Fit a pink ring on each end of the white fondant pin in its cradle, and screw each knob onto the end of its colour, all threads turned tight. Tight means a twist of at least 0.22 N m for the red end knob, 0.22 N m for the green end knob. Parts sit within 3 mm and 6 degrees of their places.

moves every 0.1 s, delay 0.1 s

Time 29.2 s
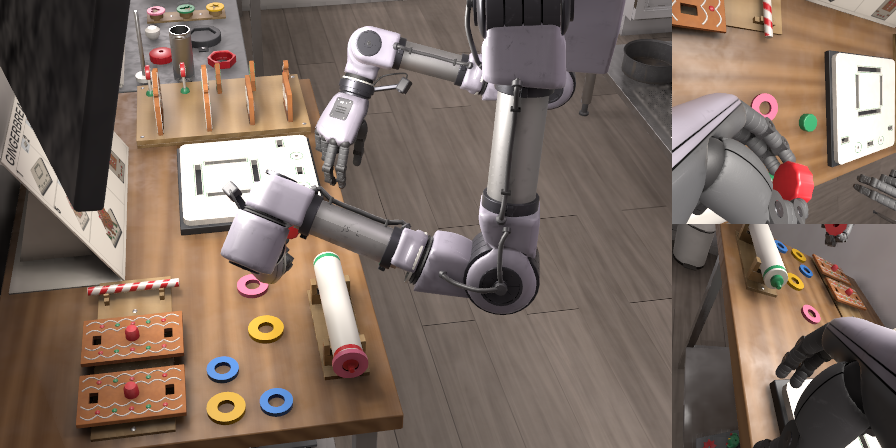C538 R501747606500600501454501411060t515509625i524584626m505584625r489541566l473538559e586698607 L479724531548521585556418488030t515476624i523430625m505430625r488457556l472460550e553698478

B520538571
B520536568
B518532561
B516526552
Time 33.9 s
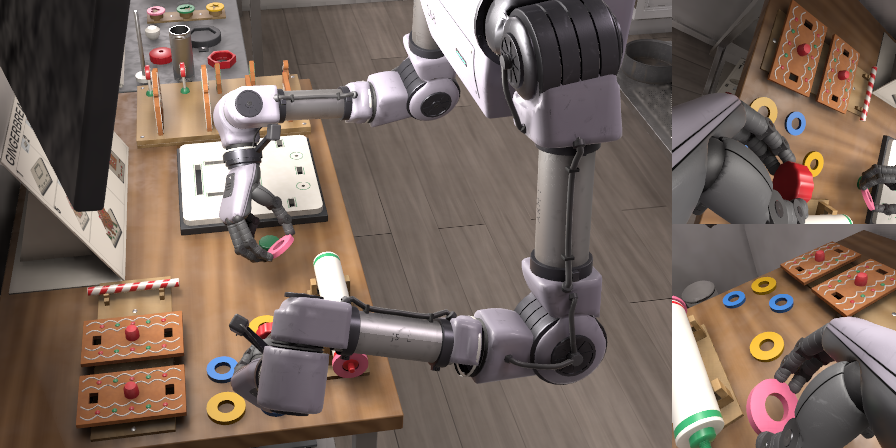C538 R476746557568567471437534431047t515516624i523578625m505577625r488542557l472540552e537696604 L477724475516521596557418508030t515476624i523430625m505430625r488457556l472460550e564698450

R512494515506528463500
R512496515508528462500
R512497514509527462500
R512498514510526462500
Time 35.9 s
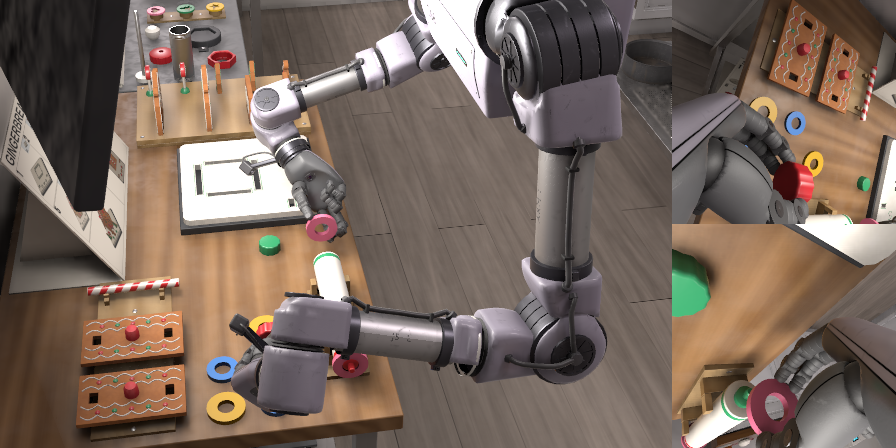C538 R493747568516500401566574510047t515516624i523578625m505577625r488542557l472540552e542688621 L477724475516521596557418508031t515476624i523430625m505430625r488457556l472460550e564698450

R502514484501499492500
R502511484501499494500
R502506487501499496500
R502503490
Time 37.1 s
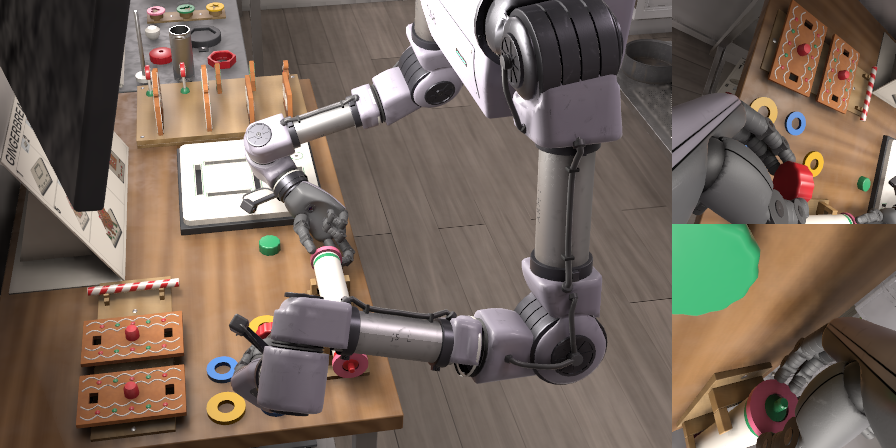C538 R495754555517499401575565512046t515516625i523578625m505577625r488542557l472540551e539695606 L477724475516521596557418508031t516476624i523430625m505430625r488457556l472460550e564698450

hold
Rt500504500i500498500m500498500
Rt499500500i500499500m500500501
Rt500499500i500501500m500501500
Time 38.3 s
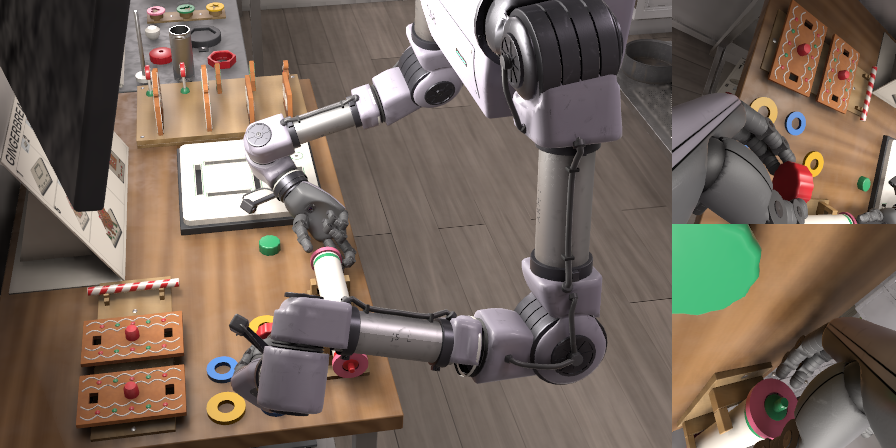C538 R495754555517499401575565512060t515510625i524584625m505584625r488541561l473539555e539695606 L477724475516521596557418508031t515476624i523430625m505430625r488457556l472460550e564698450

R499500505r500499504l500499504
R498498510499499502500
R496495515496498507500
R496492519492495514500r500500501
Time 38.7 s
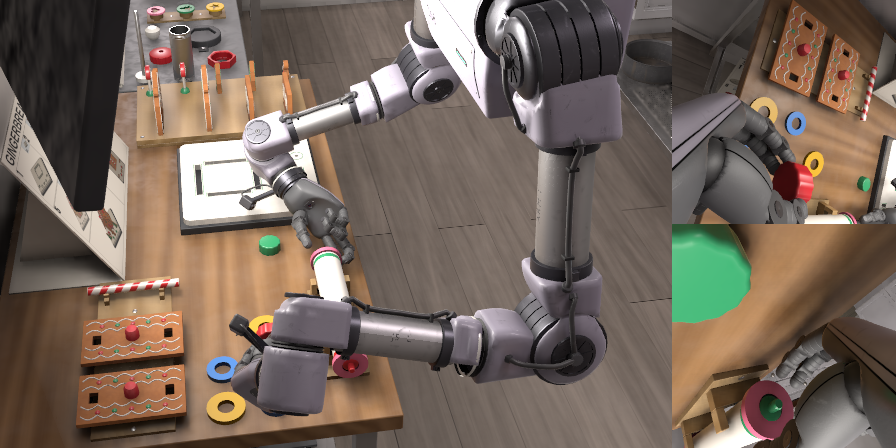C538 R494753558518498402573567512060t515509625i524584625m505584625r489540565l473538559e539695607 L477724475516521596557418508031t515476624i523430625m505430625r488457556l472460550e564698450

R496489518488491520500
R495485515485487527500
R495483511482485533500
R497484509481483536500
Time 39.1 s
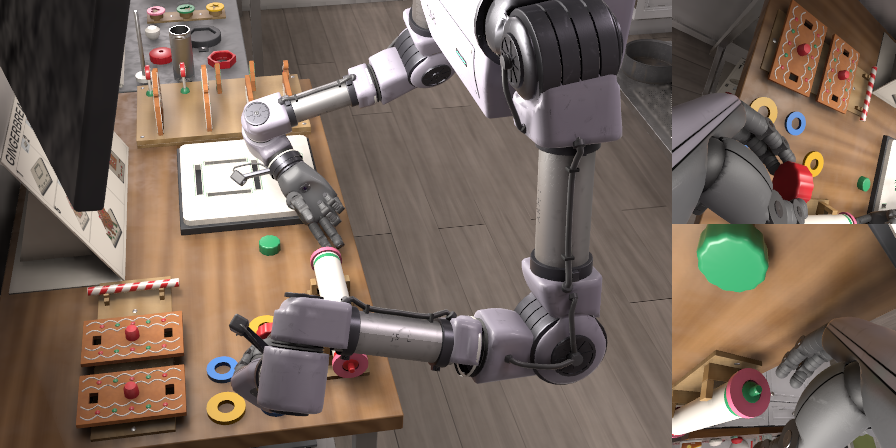C538 R493747566535489407545589506060t515509625i524584625m505584625r489540566l473538559e538692615 L477724475516521596557418508031t515476624i523430625m505430625r488457556l472460550e564698450

R499486508481482538500
R499488507481481537500
R500491506482479537500
R500494506483478537500
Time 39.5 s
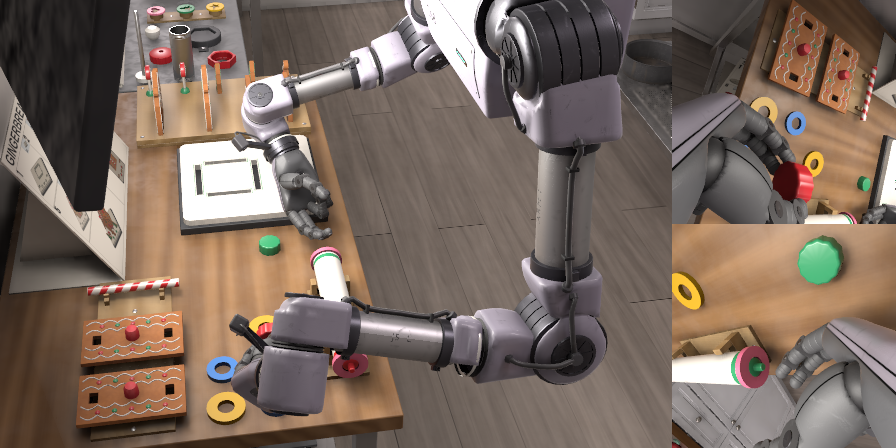C538 R493742570565493424492598484060t515509625i524584625m505584625r489540566l473538559e540688622 L477724475516521596557418508031t515476624i523430625m505430625r488457556l472460550e564698450

R500496506484478537500
R500498505485478536500 Lt502487498
R499501505485476536500
R498503504486475537500
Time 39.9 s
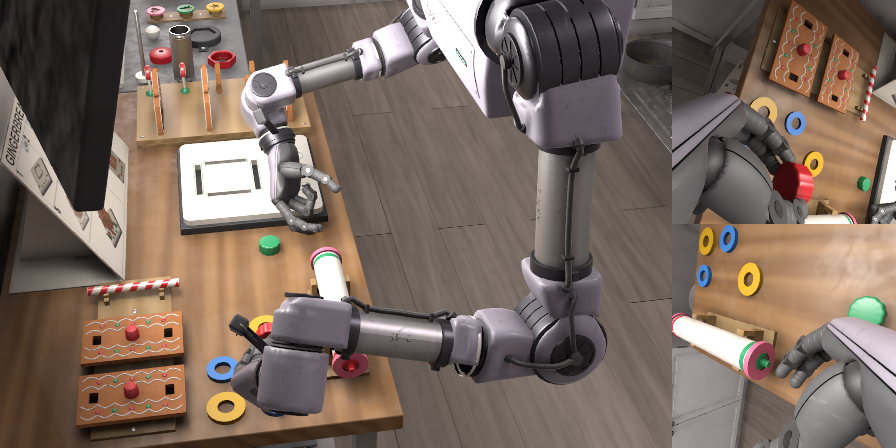C538 R494741573583520449453575453060t515509625i524584625m505584625r489540566l473538559e541686625 L477724475516521596557418508031t515476624i523430625m505430625r488457556l472460550e564698450

R496504504487474537500
R495505504488474536500
R493505503488474536500
R492506503490474535500
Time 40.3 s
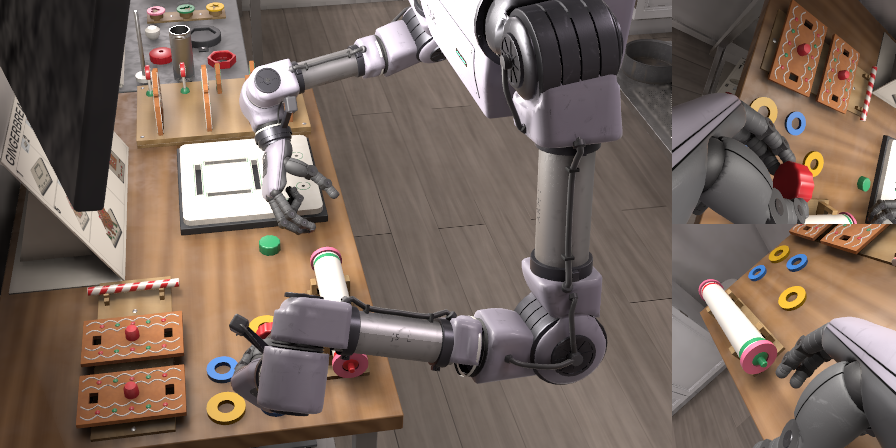C538 R491745576576559474447533422060t515509625i524584625m505584625r489540566l473538559e542685626 L477724475516521596557418508031t515476625i523430625m505430625r488457556l472460550e564698450

R491507503491473535500
R489507501492472535500
R486506501493472535500
R484506500493471536500
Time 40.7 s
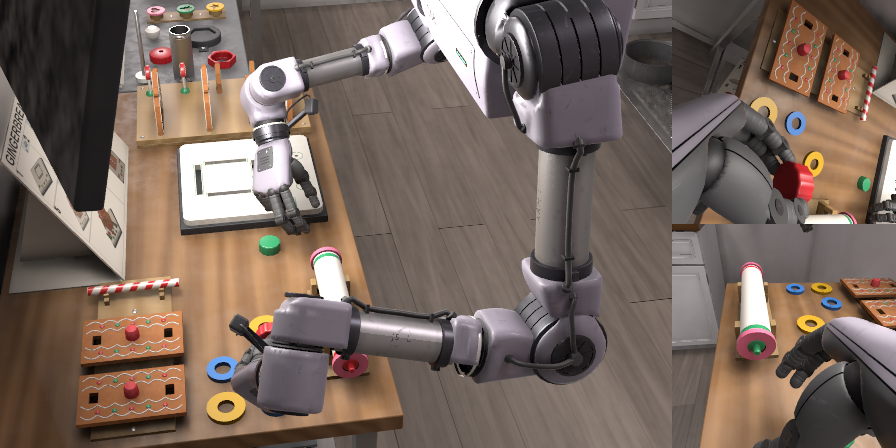C538 R486749577544589489475500403060t515509625i524584625m505584625r489540566l473538559e543685625 L477724475516521596557418508031t515476625i523430625m505430625r488457556l472460550e564698450

R483505500494471536500
R483504500495471536500
R482503499496471535500
R483502499497474531500
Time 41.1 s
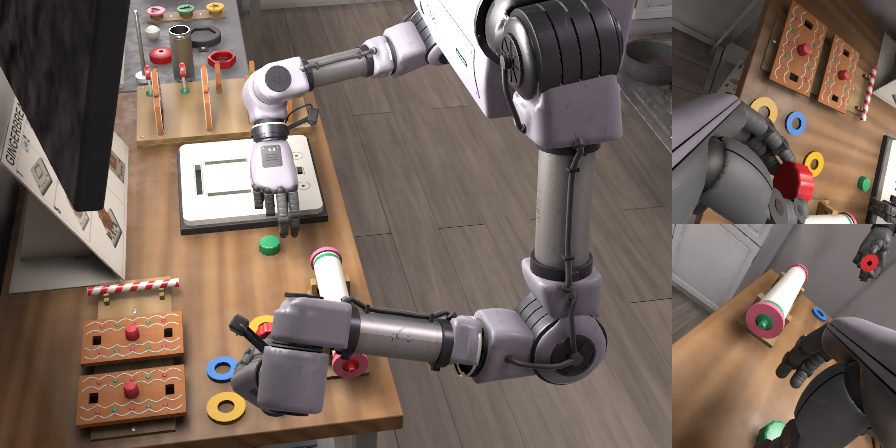C538 R476751577495599490522491403060t515509625i524584625m505584625r489540566l473538559e545686625 L477724475516521596557418508031t515476625i523430625m505430625r488457556l472460550e564698450

R487501499498480523500
R492500500499487515500
R496500500
R499500500500499502500
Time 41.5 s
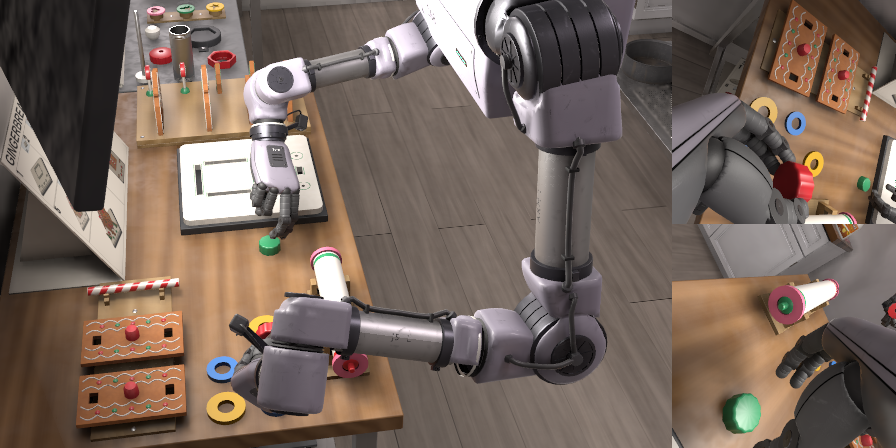C538 R470751577469593482548500412060t515509625i524584625m505584625r489540566l473538559e546686624 L477724475516521596557418508031t515476625i523430625m505430625r488457556l472460550e564698450

hold
hold
hold
R500506500t500501500i500499500m500498500
R500512500t500504500i500495500m500495500
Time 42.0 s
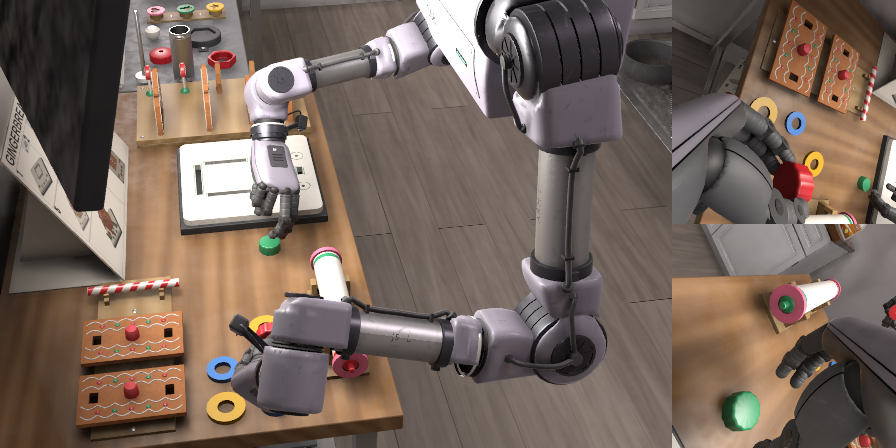C538 R470751577468593483548500412060t515509625i524584625m505584625r489540566l473538559e546686624 L477724475516521596557418508031t515476625i523430625m505430625r488457556l472460550e564698450

R500516499
R501517500
R500516500
R500513501t501508499i500496499m500496499r500500498l500500499
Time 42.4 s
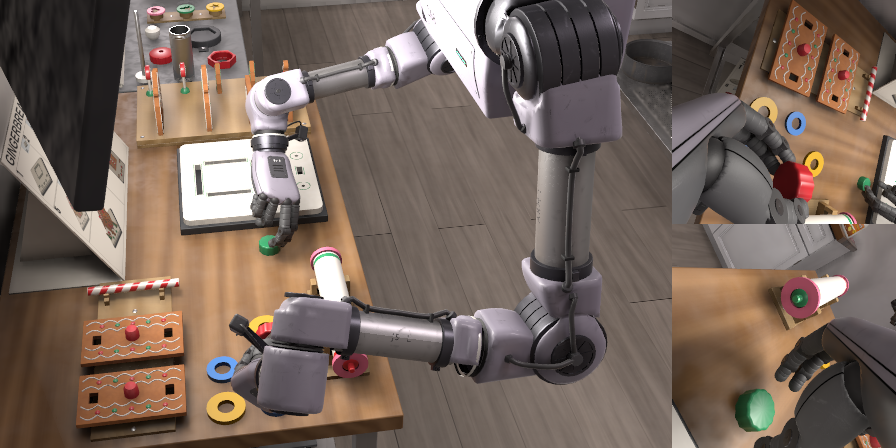C538 R470758577469593482548500412052t515513625i523580625m505579625r489540566l473538559e546688620 L477724475516521596557418508031t515476625i523430625m505430625r488457556l472460550e564698450

R500510500t500501500i500499500m500499500r500499500l500500501
R501507500t500504500i500498500m500498500r500500499l500500501
R500504500t500498500i500502501m500502501r500500501l500500501
Rt500499500i500501500
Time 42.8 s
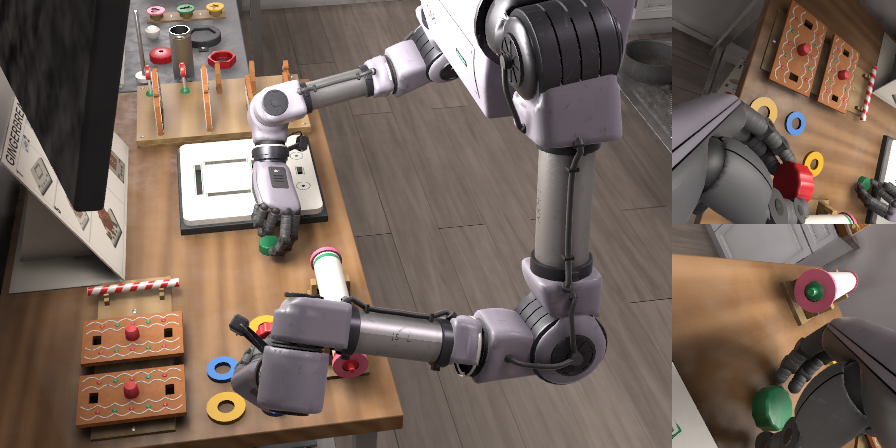C538 R470762577469593482548500412047t515516625i523578625m505577625r489540565l473537560e546690617 L477724475516521596557418508031t515476625i523430625m505430625r488457556l472460550e564698450

hold
hold
Rt500502500i500498500m500498500
Rt500506500i499495500m500494500
Rt500509500i499491500m500491500
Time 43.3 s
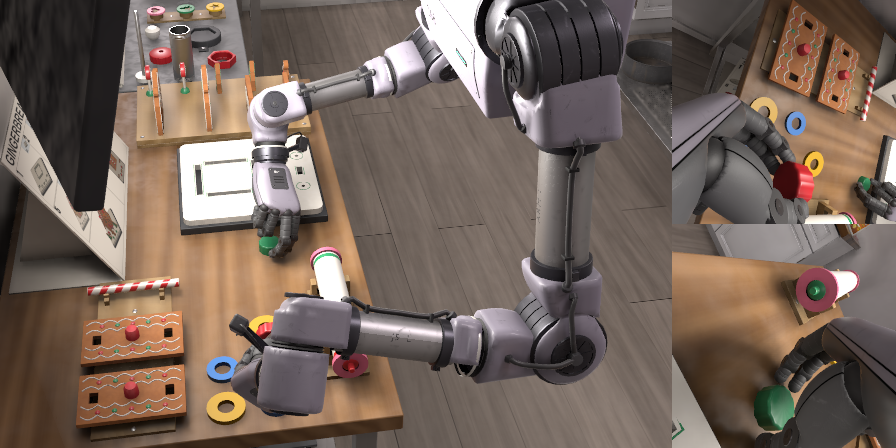C538 R470763577468593483548500412048t515515625i523578625m505578626r489540566l473538560e545690617 L477724475516521596557418508031t515476625i523430625m505430625r488457556l472460550e564698450

Rt500506500m500494500
Rt500504500i500495500m500494500
Rt500502499i500499499m500498499
Rt501510498i500496499m500495498r500500498l500500498
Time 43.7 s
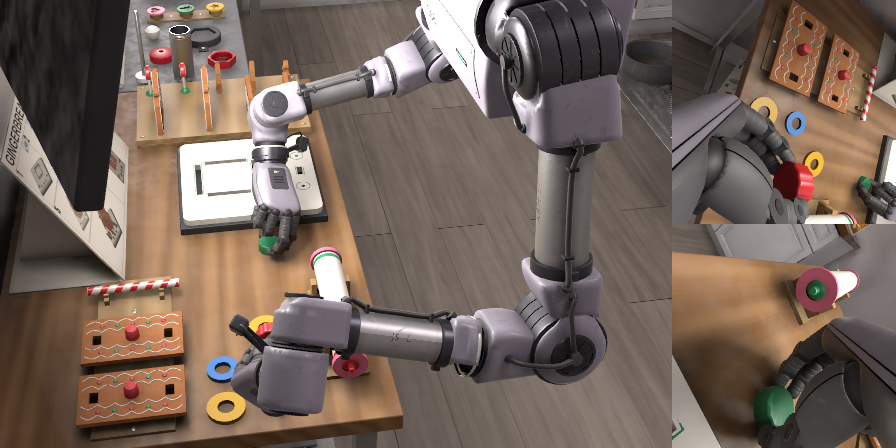C538 R470763577468593483548500412034t515522625i523571626m505570626r489540566l473538560e545690617 L477724475516521596557418508031t515476625i523430625m505430625r488457556l472460550e564698450

Rt501518495i499492498m500493497r500500497
R500499500t501514497i500494499m500495498l500500497 L502501500
R500497500i499493499m500494498r500500497 L510509501
R501494500m500493498r500500497l500500498 L520519502
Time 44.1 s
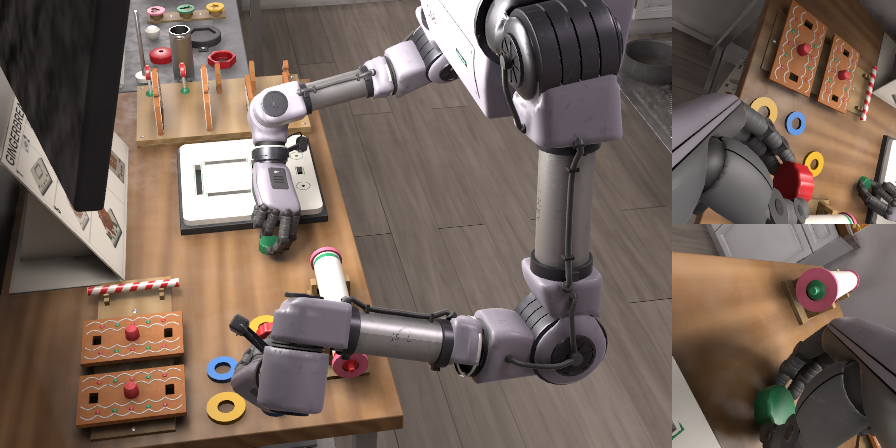C538 R470763577468593483548500412031t515524624i523570625m505570625r489540563l473538558e545690617 L477724475516521596557418508031t515476625i523430625m505430625r488457556l472460550e564698450

R503488499499501498500l500500498 L534531503
R505482498497502497500r500500497l500500498 L542538504500499500500
R511481497493506493500 L545541505
R517484495489510488500t501514497i499492498r500501497l500501498 L541539506500499500500t501485496i500507499m500507498
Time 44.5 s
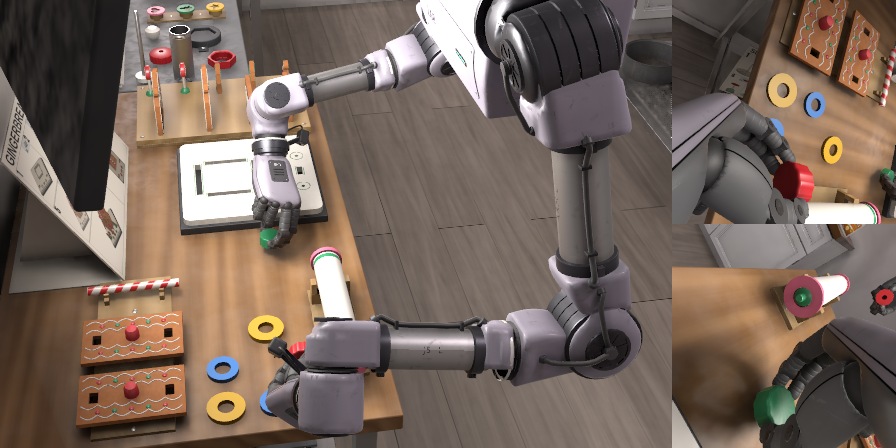C538 R471758576470594481547497412031t515524624i523570625m505569625r489540560l473538555e546688620 L490736476516521597557418509031t515476625i523430625m505430625r488457556l472460550e577696452

R522488493483514483500t501516496m500492498l500501498 L532534508t501483495i500508498m500508497
R526491492479518479500t502518495i499490497m500491497r500501498l500501498 L525529508t501481494i500509498m500509497
R528492495476520475500t502519495i499490498r500501499l500501498 L515519509
R526493495474522474500r500501499 L504509507
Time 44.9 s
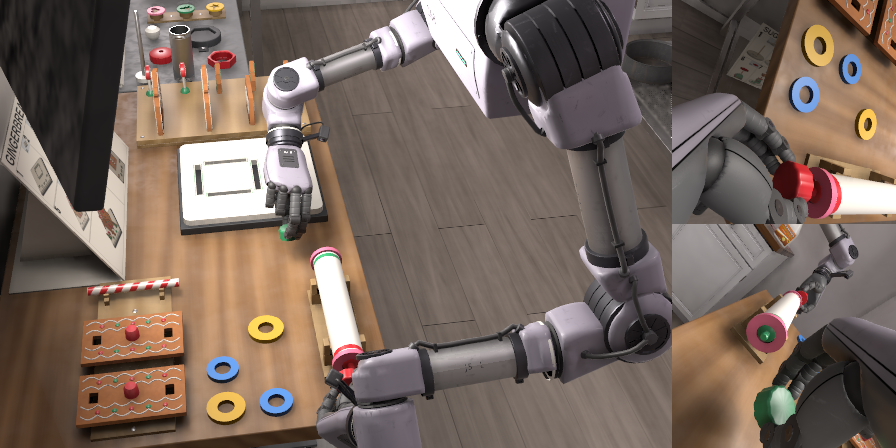C538 R483751572490592461519463409031t515524624i523570625m505569625r488541557l473539553e549678634 L505752479515521597557418509030t515475624i523430625m505430625r488457556l472460550e587694457

R520493496473523473500r500502499l500501499 L498503504500500500500t502485496i500508498m500508497
R517494499473523472500 L499501501t502488497i500506499m500507498
R512497499473523473500
R508501500473523473500 Lm500506498
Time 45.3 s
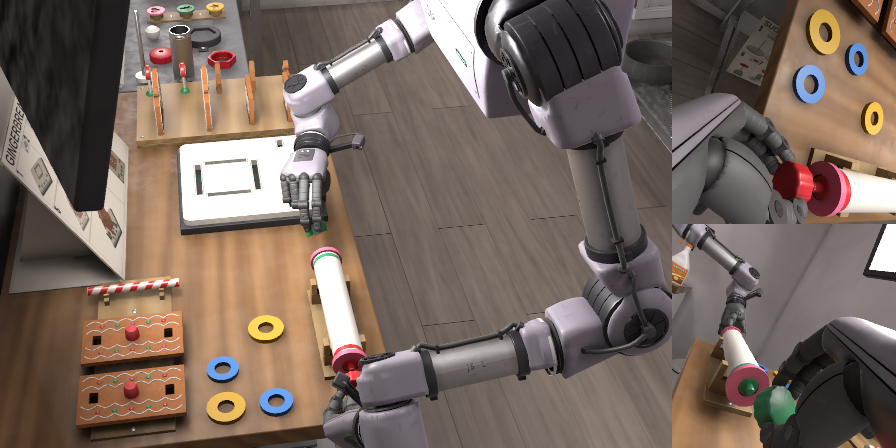C538 R491748570504574432475435428031t515524624i523570625m505569625r488543556l472540551e550676636 L505754481515520597557418509030t515475624i523430625m505430625r488457556l472460550e587694458

R504506499474522474500 Lt501487497
R502510497477520477500
R501514495481517480500
R501516494485513484500
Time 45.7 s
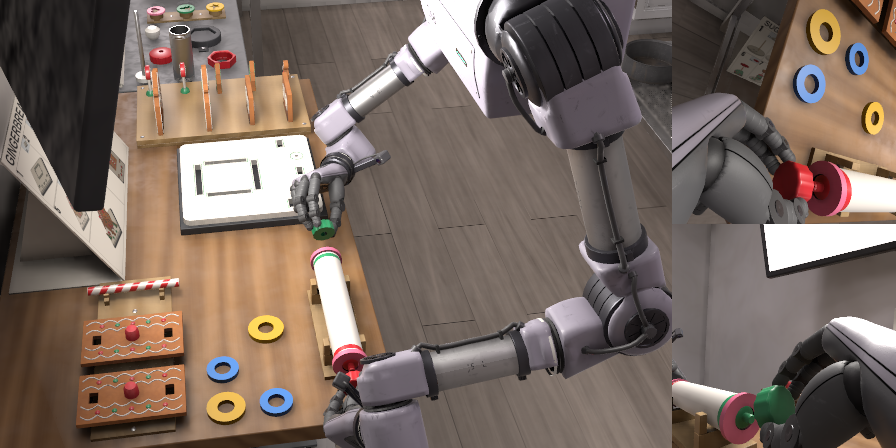C538 R493749569500542409432433469031t515524624i522570625m505569625r488543556l472540551e553682627 L506754481515521597557418509031t515475624i523429625m505430625r488457556l472460550e587694458

R500512493492507492500
R500507493
R500503496500500500500
hold
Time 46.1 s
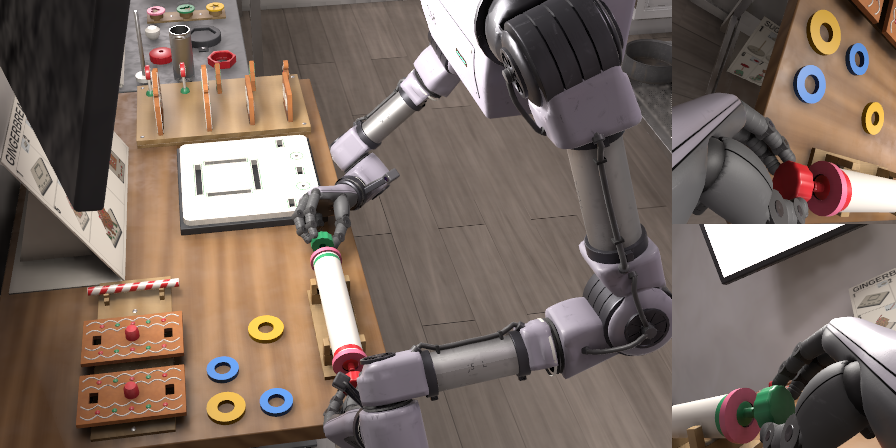C538 R493753566493529404420441488031t515524624i522570625m505569625r488543556l472540551e553687619 L506754481515521597557418509031t515475624i523429625m505430625r488457556l472460550e587694458

hold
hold
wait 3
R501500501
hold
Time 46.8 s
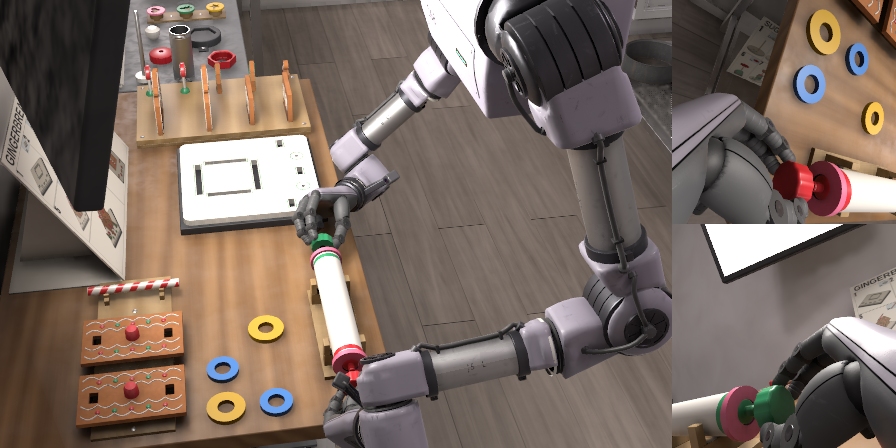C538 R493754565493529405420441488031t515524624i522570625m505569625r488543556l472540551e553687619 L505754481515521597557418509031t515475624i523429625m505430625r488457556l472460550e587694458

R500500500
hold
R499500499500500498500 L500500501
R500500497499499495500 L500500503
R501500495499498493500 L500500505501499500500
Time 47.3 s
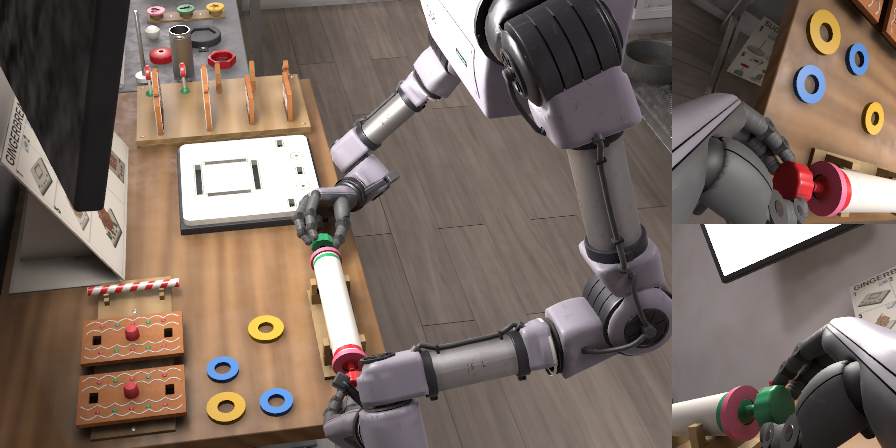C538 R493754565494529404419442488031t515524624i522570625m505569625r488543556l472540551e553687619 L505754481515521597557418509031t515475624i523429625m505430625r488457556l472460550e587694458

R500500493499497492500 L499500506
R500500493499498493500 L499500507501499500500
R500500494499499495500 L499499506
R501500495499499497500 L500500505
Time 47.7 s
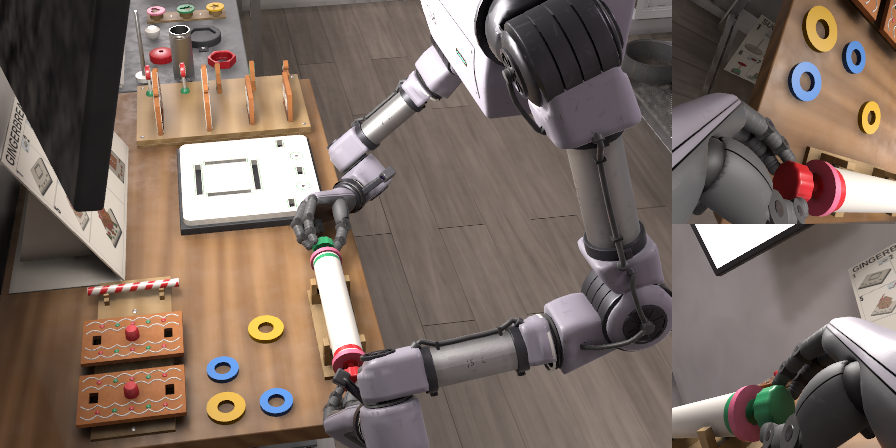C538 R494754563500528404414451486031t515524624i522570625m505569625r488543556l472540551e554687618 L505754483514519597557418508031t515475624i523429625m505430625r488457556l472460550e587694461

R501500495 L500500504500499500500
R500500496 L499500504
L500500504
R500500498 L499500503
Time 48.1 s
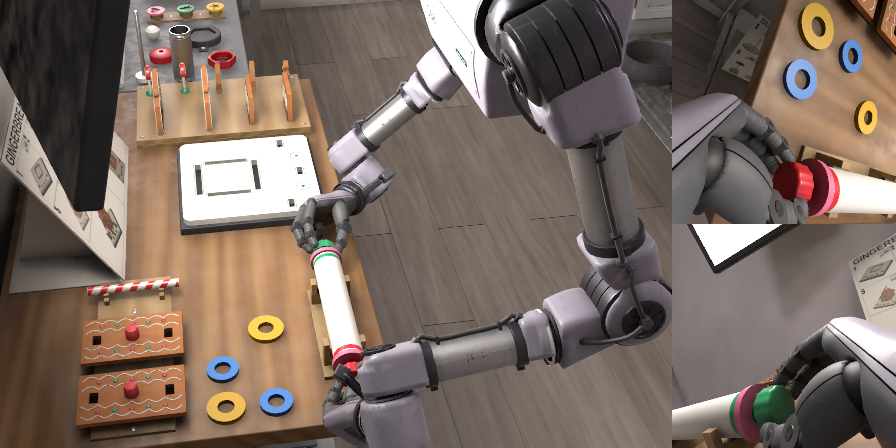C538 R494754561502527404413453486031t515524624i523570625m505569625r488543556l472540551e555687618 L505753485513519597557418509031t515475624i523429625m505430625r488457556l472460550e587694463

L500500502
L500500501
hold
hold
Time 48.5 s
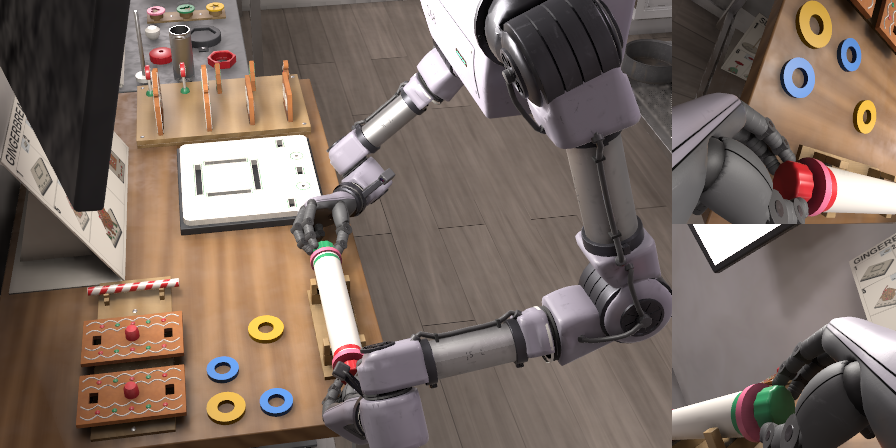C538 R494754560501527404413453486031t515524624i522570625m505569625r488543556l472540551e555687617 L505753486513519597557418509031t515475624i523429625m505430625r488457556l472460550e587694464

R500500500501500495500 L500500501500500505500t500488497
R500500500502500490500t503518496m500492498 L501499501499500511500
R500500500503500482500 L502499501497500519500
R499499500504499475500 L501499501495500527500
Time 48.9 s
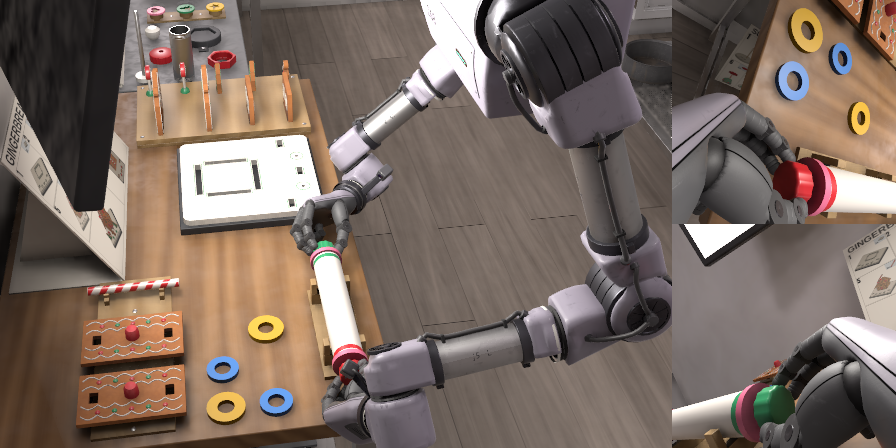C538 R494754560506528404407467485031t515524624i523570625m505569625r488543556l472540551e558685619 L505753486509523597569428510031t515475624i523429625m505429625r488457556l472460550e591693464

R499499500505499468500t502517496i499491498m500493498 L502499501494500535500t501486497i500508498m500508498
R499500500506500465500t502515496 L503499501494500539500t501484496i500509498
R499500500507500462500i499492498m500494498 L505500501494500542500
R498500500507500463500t501513497 L504500501494500541500i500508498
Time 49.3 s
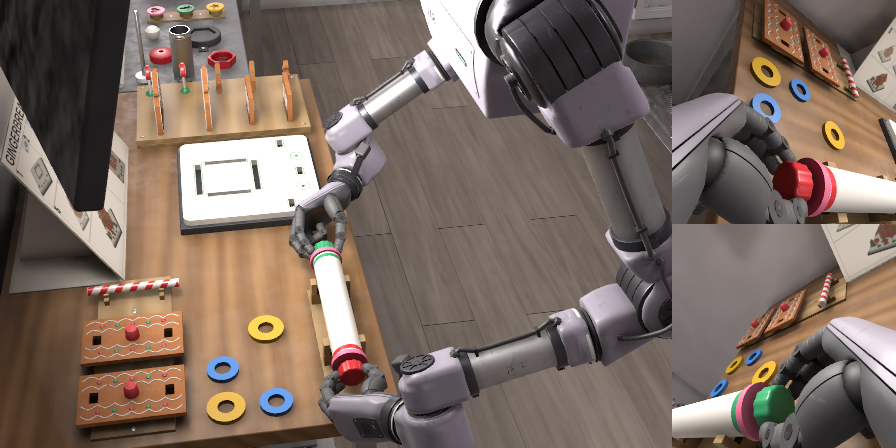C538 R494754560519529406402511483031t516524624i523570625m505569625r488543556l472540551e562681624 L505753486497532595594469514030t515475624i523430625m505430625r488457556l472460550e597690461

R498500500506501464500 L504501501494500540500
R498500500506501464500t501515497i499491498m500493498 L503501501494500540500
R498501500507500462500t502515496 L503502500494500541500
R498501500507500462500 L502502500494499541500
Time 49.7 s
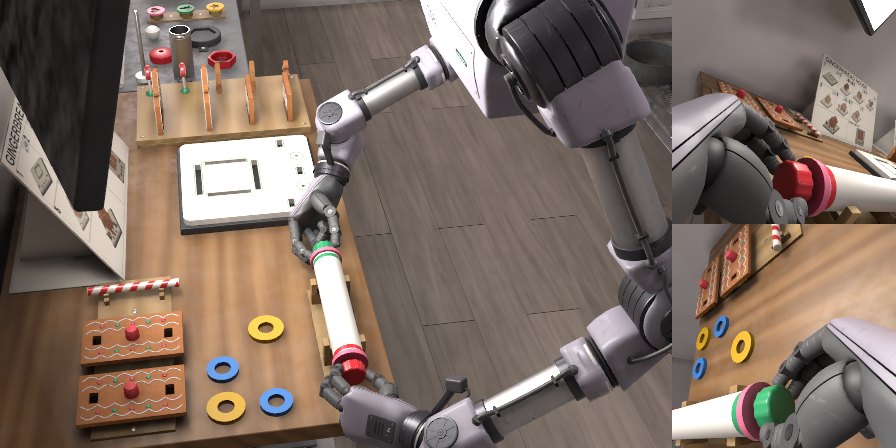C538 R494753560535521409426566487031t515524624i523570625m505570625r488543556l472540551e563682621 L506754487475532591593535513030t515475624i523429625m505429625r488457556l472460550e593690454

R498501501505500474500 L501501499496499529500
L500500499499500512500
R500500501500499498500
hold
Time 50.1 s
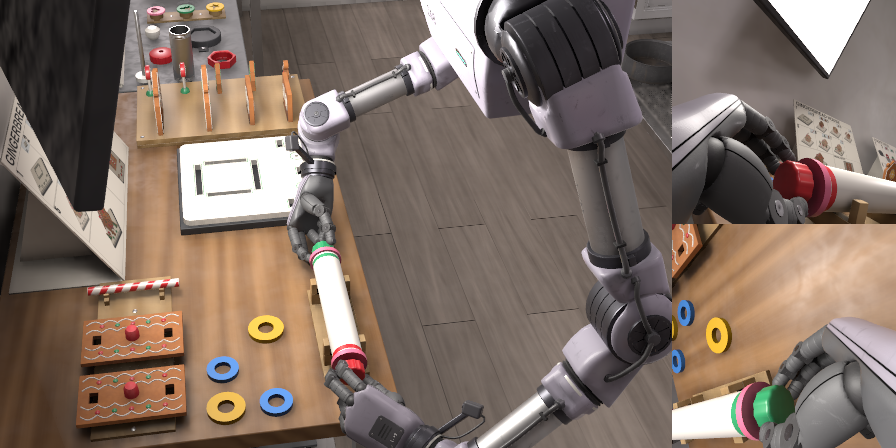C538 R493754560539517410443582491031t515524624i523570625m505570626r488543556l472540551e560684620 L506754487466527590580559513030t515475624i523429625m505429625r488457556l472460550e587693454

R500500501
hold
hold
L501500499
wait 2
R500500501499500502500t501512497i499492498 L500500498500500498500t500487497i500507499
R500500501499501504500t500505499i500497499m500497499 L500500498500500496500t500495499i500503500m500503499
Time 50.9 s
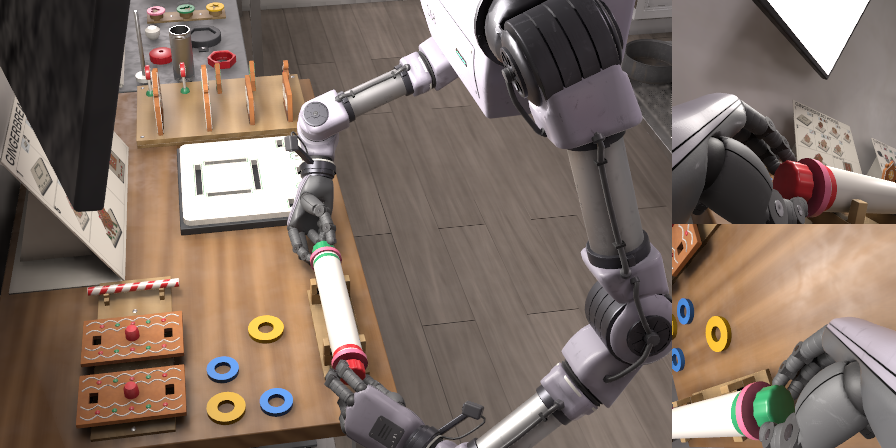C538 R493754560540517410444582490031t516524624i523570625m505570626r488543556l472540551e560685619 L506754487466527590580559512030t515475624i523429625m505429625r488457556l472460550e587693454

R500500501498501509500t499500500i500501500m500501500 L500500499501500491500t500501500i500499500m500499500
R500499501497500516500t500499500 L500500499502501485500
R501498501497499528500i500501500m500501500 L500500500503501474500m500499500
R503498500497498538500t500499500m500501500 L499499501503500464500t500501500i500499500
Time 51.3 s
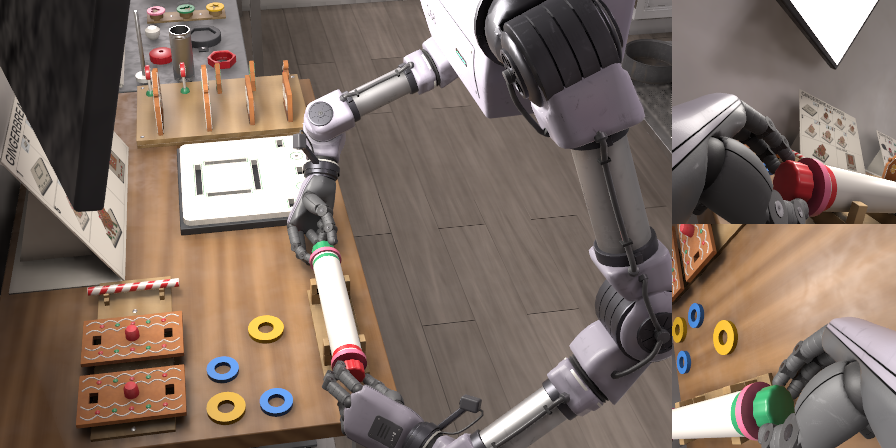C538 R493754560537520409433574489034t516523624i523572625m505571626r488543556l472540551e562683621 L506754486470530591587548513034t515476624i523428625m505428625r488457556l472460550e590692454

R503498500499498540500t500498500i500502500m500502500 L498497501501499462500t500502500i500498500m500498500
R502498500502498539500t499495500i500505500m500505500r500499502l500499502 L496497501498498464500t500504500i500497500m500496500
R503498500503498538500r500498506l500499504 L495498501497499465500t500503500i500497500
R504498500503499537500i500502500m500502500r500497507l501498505 L495498501497501465500t500503500i500499500m500498500r500501502l500501502
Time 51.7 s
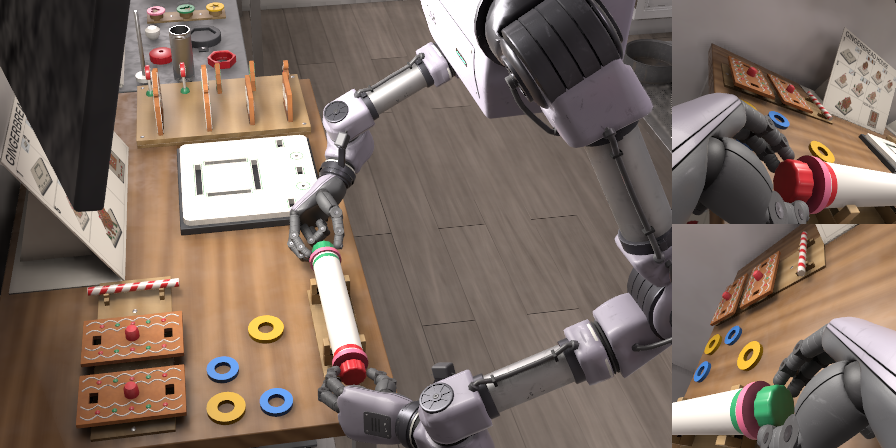C538 R494753560524537410405526485039t516521624i523574625m505574626r488543556l472539552e566679624 L506753487489539591599496514038t515479624i523425625m505426625r488457556l472460550e600688459

R504499500503500536500r500498506l500499505 L495500500497502466500r500502506l500501504
R504500499501501537500i500499500r500499504l500499504 L496501499499502465500r500503507l500501505
R502501499498502536500r500500503 L497501500501502466500r500502506l500501505
R502502499496501538500 L497502500503502464500t500501500r500501504l500501504
